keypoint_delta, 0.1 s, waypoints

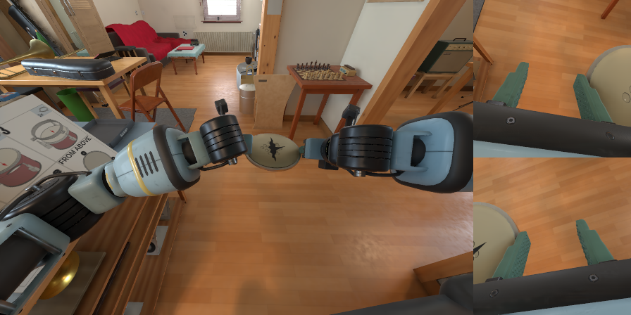R 229 312 353, 10 67 73, 99 -1 -13, 60. L -15 313 379, 4 68 74, 100 2 -6, 59. Base. Head -8 44. Camera 455, 0 69 72, 100 0 0

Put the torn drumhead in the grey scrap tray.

R495499498488499500497502503 L507499496512499497503501503 B506493508 E499500
